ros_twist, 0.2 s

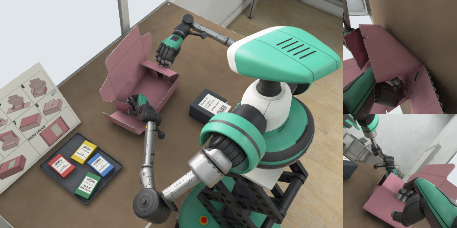R 521 -102 97, -9 61 -79, -11 78 62, 28, tips 15 23 124, 21 65 124, 5 65 124, -12 70 121, -28 73 109. L 522 148 29, 77 23 -59, -18 97 13, 0, tips 17 -38 123, 20 -51 125, 5 -49 123, -12 -45 121, -28 -49 109. Base. Camera -107 746 1164, 34 -49 -80, -80 -60 3

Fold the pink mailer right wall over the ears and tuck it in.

right_twist: {linear: {x: -0.005, y: 0.042, z: -0.009}, angular: {x: -0.46, y: -0.08, z: -0.01}}
right_gripper: {position: 0.036}
right_thumb: {thumb_x: 0.000, thumb_y: 0.000, thumb_z: 0.000}
right_index: {index_x: 0.000, index_y: 0.009, index_z: 0.004}
right_middle: {middle_x: 0.002, middle_y: 0.013, middle_z: 0.001}
right_ring: {ring_x: 0.000, ring_y: 0.000, ring_z: 0.000}
right_little: {little_x: 0.000, little_y: 0.000, little_z: 0.000}
left_twist: {linear: {x: 0.000, y: 0.000, z: 0.000}, angular: {x: 0.00, y: 0.00, z: 0.00}}
left_gripper: {position: 0.000}
left_thumb: {thumb_x: 0.000, thumb_y: 0.000, thumb_z: 0.000}
left_index: {index_x: 0.000, index_y: 0.000, index_z: 0.000}
left_middle: {middle_x: 0.000, middle_y: 0.000, middle_z: 0.000}
left_ring: {ring_x: 0.000, ring_y: 0.000, ring_z: 0.000}
left_little: {little_x: 0.000, little_y: 0.000, little_z: 0.000}
cmd_vel: {linear: {x: 0.000, y: 0.000}, angular: {z: 0.00}}
